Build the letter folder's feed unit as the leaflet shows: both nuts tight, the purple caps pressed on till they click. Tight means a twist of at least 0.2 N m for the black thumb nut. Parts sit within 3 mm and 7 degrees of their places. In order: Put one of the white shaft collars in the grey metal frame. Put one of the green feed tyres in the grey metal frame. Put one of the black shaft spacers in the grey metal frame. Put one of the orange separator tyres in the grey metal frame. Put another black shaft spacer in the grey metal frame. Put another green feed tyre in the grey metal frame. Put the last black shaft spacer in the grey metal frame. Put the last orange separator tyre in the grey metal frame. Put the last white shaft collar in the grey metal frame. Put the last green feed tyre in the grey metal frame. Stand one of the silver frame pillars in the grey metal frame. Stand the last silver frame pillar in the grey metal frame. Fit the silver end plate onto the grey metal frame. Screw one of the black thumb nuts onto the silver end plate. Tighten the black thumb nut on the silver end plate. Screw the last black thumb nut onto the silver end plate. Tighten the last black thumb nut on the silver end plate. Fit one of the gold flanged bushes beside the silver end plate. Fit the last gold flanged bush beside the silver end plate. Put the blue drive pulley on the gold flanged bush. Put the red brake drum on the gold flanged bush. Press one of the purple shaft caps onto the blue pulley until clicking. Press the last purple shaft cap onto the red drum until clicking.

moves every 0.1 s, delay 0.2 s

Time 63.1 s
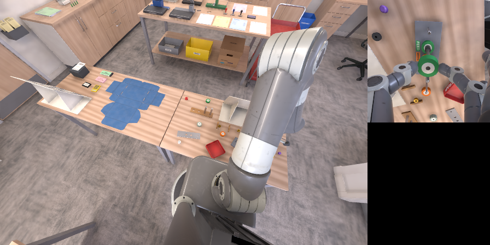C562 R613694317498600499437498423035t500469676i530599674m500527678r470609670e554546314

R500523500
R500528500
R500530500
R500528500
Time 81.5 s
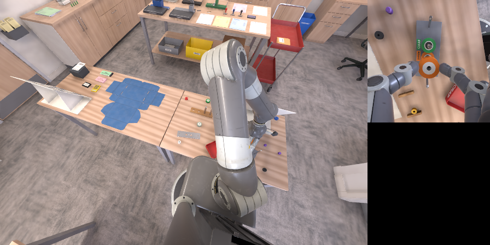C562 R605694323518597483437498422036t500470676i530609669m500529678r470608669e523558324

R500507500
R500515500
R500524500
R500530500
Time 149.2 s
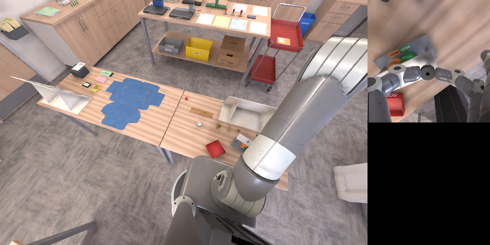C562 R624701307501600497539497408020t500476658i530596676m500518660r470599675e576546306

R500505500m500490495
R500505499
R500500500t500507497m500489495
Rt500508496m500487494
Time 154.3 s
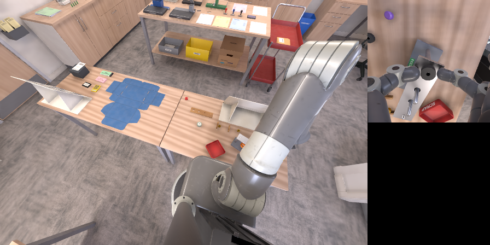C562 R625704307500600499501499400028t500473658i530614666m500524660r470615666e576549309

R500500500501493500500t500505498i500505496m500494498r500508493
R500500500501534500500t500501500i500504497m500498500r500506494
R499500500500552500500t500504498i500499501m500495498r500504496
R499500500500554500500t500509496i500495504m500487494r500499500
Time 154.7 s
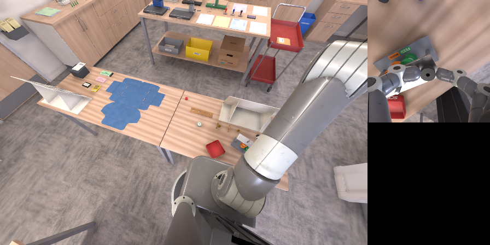C562 R624704308500600500524500403022t500475658i530623658m500521659r470620661e577548308

R499500500500554500500t500512494i500493506m500481490r500496503
R499499500500553500500i500492506m500484491r500495504
R500499500500553500500t500510495i500492506m500486493r500496503e483512519
R500499500500553500500t500507497i500495503m500490496
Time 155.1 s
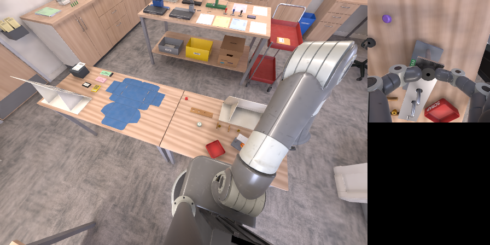C562 R624704308499600500436500423019t500477657i530617663m500519659r470612667e569553317

R500499501500553500500t500502499i500502499m500496499r500501499
R500499501499545500500t500499500i500506496m500500499r500504497
R500500500499507500500t500498499m500501499
R500500500500466499500t500498500m500501499
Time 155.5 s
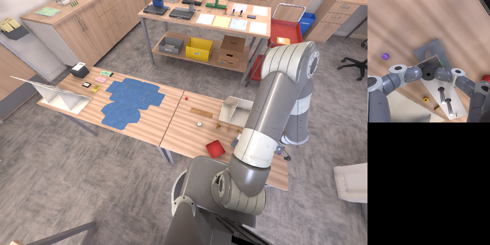C562 R624704308499600501401499483020t500477658i530616665m500520660r470609670e562560325

R500500499500449500500t500498500e518481479
R500500499500446500500t500499500r500503498
R501500500500446500500
R501499500500447500500
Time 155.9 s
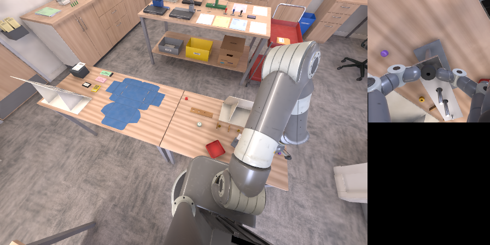C562 R624704308500600500427500432025t500474658i530619662m500522659r470611668e569554318

R501499500500447500500t500501500
R500500499500447501500
R500500500500447501500
R500500500500455500500i500506495m500498501r500512490
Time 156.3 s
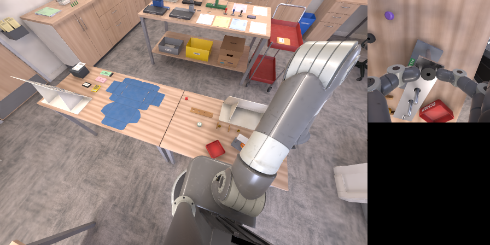C562 R624704308500600499491499400025t500474658i530619662m500522659r470613667e576549310

R500500500500493500500t500506498i500504496m500493497r500510492
R500499500500534500500t500511495i500499500m500484492r500504497
R499500500500552500500t500514493i500494505m500481489r500494504
R499500500501554500500t500511495i500494505m500484492r500491507
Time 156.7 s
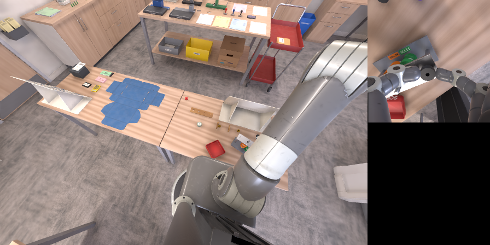C562 R624704308500600499524499403020t500476657i530620661m500519659r470622660e576549309

R499499500500553500500t500510496i500495504m500486494r500492506
R499499500500553500500t500508497i500495503m500488495r500492505e483511519
R499500500500554499500t500507497i500496503m500490496r500492505
R500500500500553500500t500504498m500493497r500495503
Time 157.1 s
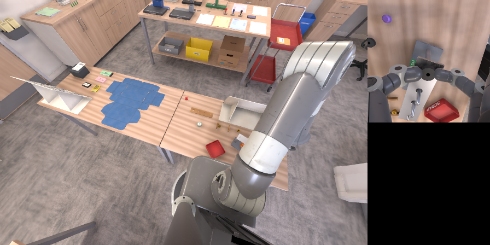C562 R624704307499600500436500423018t500477657i530610669m500519659r470611668e570553317

R500500501500553500500t500502499i500504497m500497499r500502499
R500500501500545500500t500499500i500504497m500500499r500505497
R500500500500507500500t500498500m500501500r500505497
R500500500500466500500t500497500m500502500
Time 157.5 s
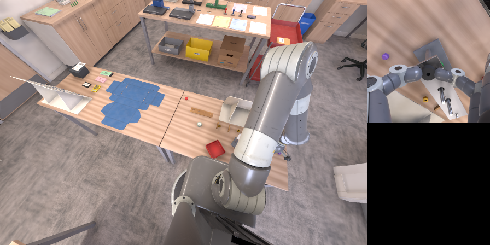C562 R624704308499600501400500490021t500476658i530607671m500520659r470609669e562560325

R500500499500449500500e516482480
R500500499500446500500
R500499500500446500500
R501499500500447500500
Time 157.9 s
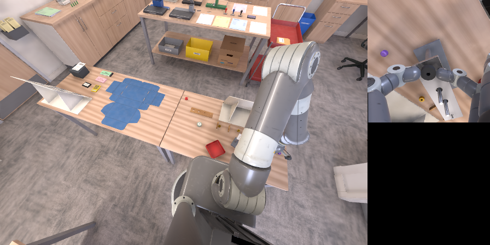C562 R624704308499600500427500432025t500474658i530607671m500522659r470612667e568554319

R501500500500447500500i500511492m500501500r500506495
R501500500500447500500r500507494
R501500500500447500500i500510492m500501500
R501500500500455500500t500504500i500510491m500497500r500508493
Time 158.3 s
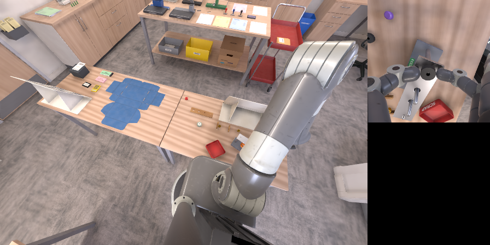C562 R624704308499600500491500400026t500474658i530612668m500523660r470615665e575549310

R500499500500493500500t500505499i500507494m500494498r500504497
R499499500500534500500t500501500i500508493m500498500r500505496
R498500500500551500500t500505498i500505496m500494497r500500501e488507516
R499500500500554500500t500509495i500499501m500486493r500493506
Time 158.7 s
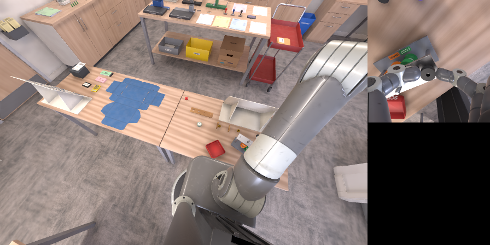C562 R624704308500600499524499403022t500475658i530620662m500520659r470623658e576549309

R500500500500554500500t500512494i500494505m500482490
R500500500500553499500t500510495i500491507m500485492r500492506
R500500500500553499500t500510496i500491507m500486494r500492506
R500500500500553500500t500506497i500495503m500490496r500495504
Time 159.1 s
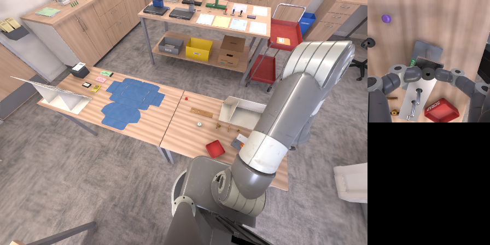C562 R624704307499600500436500423018t500477657i530617664m500519658r470616664e569554317

R500500500500553500500t500502499i500502498m500496499r500501499
R500500501500549500500t500499500i500506495m500500499r500505496
R500500500500530500500t500498500i500506496m500501500
R500500500500510500500t500498499m500501499
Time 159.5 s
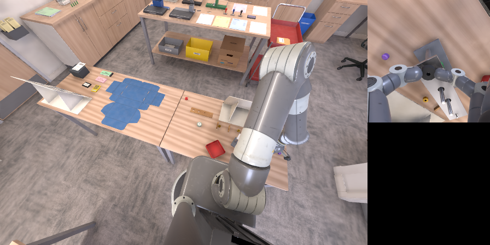C562 R624704308500600500401500484020t500477657i530613666m500520659r470613666e562561326

hold
hold
R500500500500476500500e509490490
R500500499500453500500
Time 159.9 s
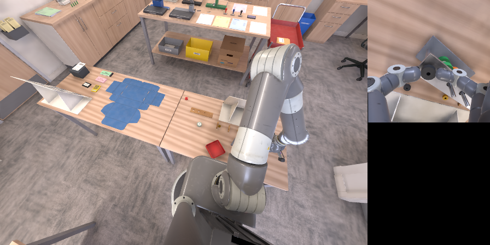C562 R624704308500600500400500502024t500475657i530618663m500521659r470617663e561562327

R501500499500447500500
R501500499500447500500
R500500500500447500500
R500499500500447500500
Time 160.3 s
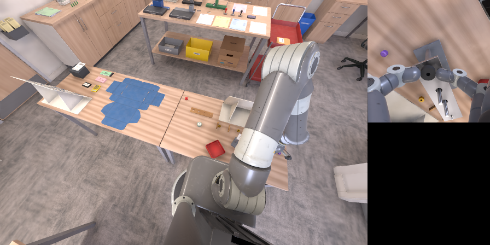C562 R624704308500600500420500440024t500474657i530618663m500522659r470617663e568555319

R501499499500447500500t500501500
R501500500500447500500e518488478
R501500500500447500500
R500500500500455500500t500500502i500507494m500499502r500508494
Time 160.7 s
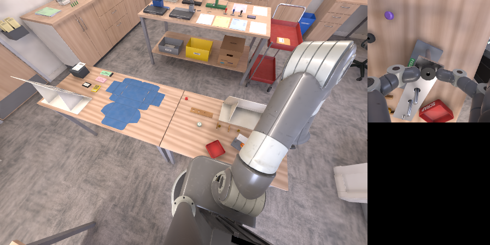C562 R625704307500600500491500400024t500474657i530618663m500521659r470617663e575549310

R499500500500493501500t500506499i500505495m500493498r500505496
R499500500500534501500t500512495i500500499m500484492r500497502
R499500500500552500500t500515493i500493505m500479488r500492506
R500500500500554500500t500511494i500492506m500483490r500492506
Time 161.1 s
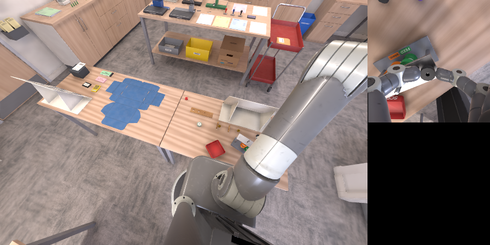C562 R624704308499600500514500401020t500477657i530621660m500519659r470621660e576549309

R500499500500553500500t500511496i500492506m500484493r500492506
R499499500500553499500t500509496i500492505m500487494r500492505
R499500500500553499500t500508497i500492505m500489495r500492505e483512518
R499500500500553500500t500505498i500495503m500492497r500495503
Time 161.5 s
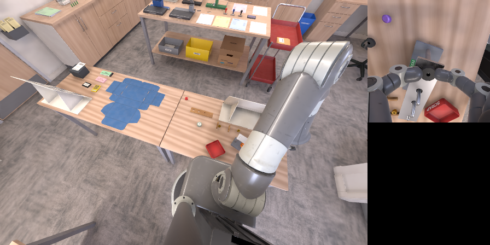C562 R624704308499600500445500417018t500478657i530613666m500519659r470612667e569554318

R500500501500553500500t500502499i500502499m500497499r500502499
R500500501500546500500t500499500i500505497m500500499r500505497
R500500500500507500500t500498500m500501500
R500500499500466500500t500497500m500502500
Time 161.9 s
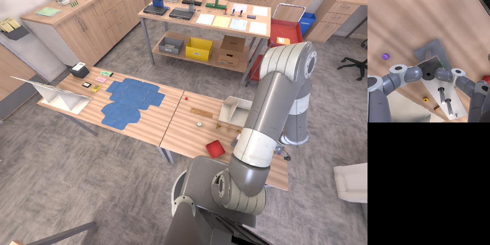C562 R624704308500600500401500483020t500477658i530609669m500520660r470608670e562561326

R500500499500449500500
R500500499500446500500e518483479
R500500500500446500500m500500499
R501499500500447500500
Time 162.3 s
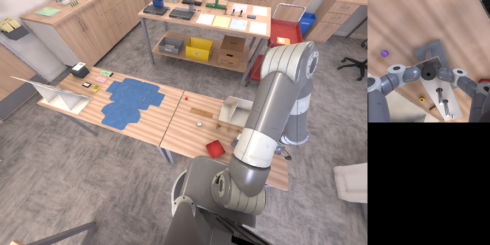C562 R624704308499600500427500432025t500474658i530612667m500522660r470611668e568555319

R501499500500447500500i500506496m500501500r500507495
R500500500500447500500i500507495r500508494
R501500500500447500500
R501500500500455500500t500504500i500508493m500497501r500509493
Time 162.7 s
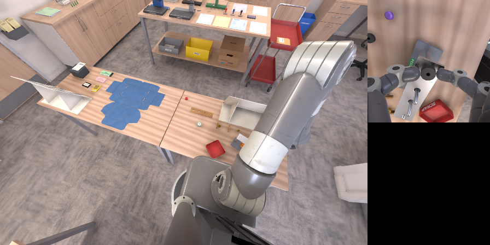C562 R624704308500600500491500400026t500474658i530615665m500523659r470614665e575549310

R500500500500493500500t500504499i500505496m500495499r500505496
R499500500500534500500t500510496i500498502m500486494r500497502e492504510
R499500500500551500500t500512494i500492506m500483490r500493506
R499500500500554500500t500510495m500485492r500492506
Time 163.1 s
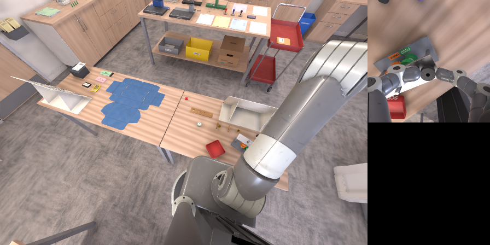C562 R624704308500600500524500403022t500476658i530623658m500520659r470623659e576549309

R499499500500554500500t500510496i500492506m500486493r500492506
R499499500500553500500t500509496i500492505m500487494r500492506
R499500500500553500500t500508497i500492505m500489495r500492505
R499500500500553500500t500505498i500495503m500492497r500495503
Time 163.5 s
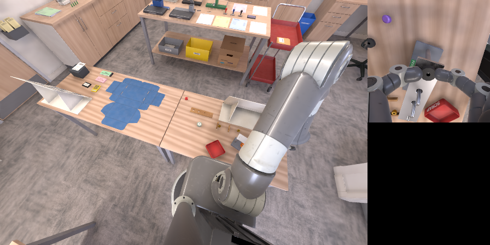C562 R624704307499600500436500423019t500478657i530611667m500519659r470612667e569554318

R499499501500553500500t500502499i500502499m500497499r500501499
R500500501500545500500t500499500i500506497m500500499r500506496
R500500500499507500500t500498499i500505497m500501499
R500500500499467500500t500497499m500502499e510487487
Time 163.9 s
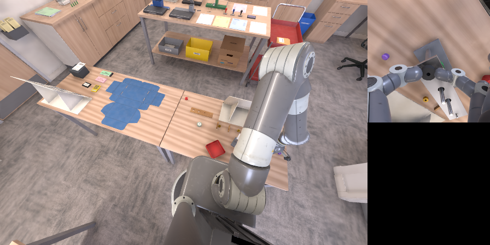C562 R624704308499600501400499490021t500477658i530611668m500520660r470610669e562561326

R500500499500449500500t500498500
R501500499501446500500
R500500500500446500500
R500499500500446500500i500502498r500502498
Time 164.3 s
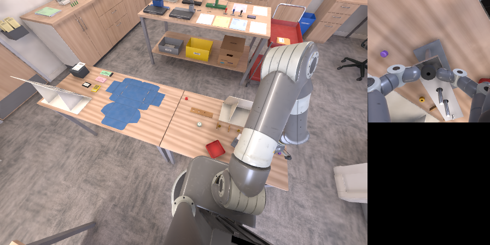C562 R624704308499600500427500432025t500474657i530613666m500522659r470612667e568555319

R501499500500447500500i500507495m500501501r500507495
R501500499500447500500i500508494r500508494
R501500500500447500500
R500500500500455500500t500504501i500506495m500497501r500506495
